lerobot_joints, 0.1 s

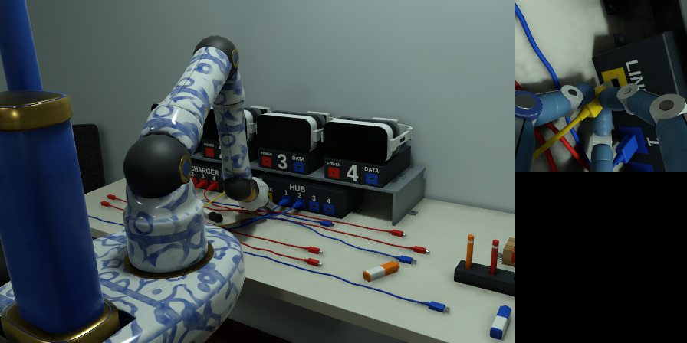R joints -19 60 0 114 -5 -54 62, 620 211 32, 80 35 -49, 57 -71 42, 9, tips 0 -15 145, 6 3 143, -13 9 147. Torso joints 574. Base. Camera -518 -651 612, 75 57 -33, 59 -81 -6
{"j1.pos": -19.4, "j2.pos": 59.5, "j3.pos": -0.5, "j4.pos": 114.2, "j5.pos": -4.8, "j6.pos": -54.3, "j7.pos": 61.9, "grip.pos": 6, "thumb_x.pos": 0.0, "thumb_y.pos": -14.6, "thumb_z.pos": 145.4, "index_x.pos": 5.9, "index_y.pos": 3.5, "index_z.pos": 142.5, "middle_x.pos": -13.3, "middle_y.pos": 8.6, "middle_z.pos": 146.5, "t1.pos": 573.8, "forward.pos": 0.0, "left.pos": 0.0, "turn_left.pos": 0.0}

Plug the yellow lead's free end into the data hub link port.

{"j1.pos": -19.3, "j2.pos": 59.9, "j3.pos": -0.4, "j4.pos": 112.9, "j5.pos": -4.9, "j6.pos": -53.4, "j7.pos": 61.9, "grip.pos": 0, "thumb_x.pos": 0.0, "thumb_y.pos": -8.3, "thumb_z.pos": 142.5, "index_x.pos": 5.4, "index_y.pos": 3.1, "index_z.pos": 142.2, "middle_x.pos": -8.0, "middle_y.pos": -0.6, "middle_z.pos": 142.4, "t1.pos": 573.8, "forward.pos": 0.0, "left.pos": 0.0, "turn_left.pos": 0.0}
